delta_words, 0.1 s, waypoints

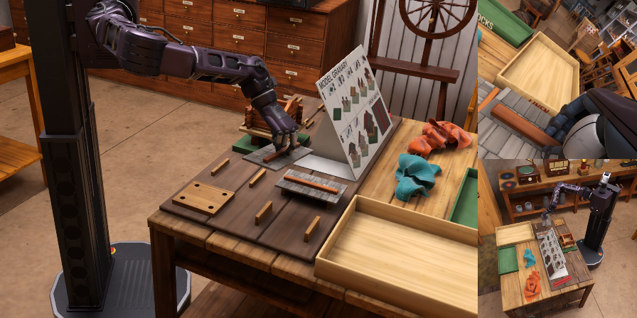R 125 585 1090, 2 100 0, 76 -2 -65, 9, tips 12 26 104, 20 46 105, 6 48 105, -9 36 47, -18 35 43. Base. Camera 778, 1 49 87, 100 -3 0

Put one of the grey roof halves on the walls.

R left 8 up 13 away 27 ccw 14 tipleft 1 close 9t501512497i499494497m500495498r500500500l500499501 B500499500
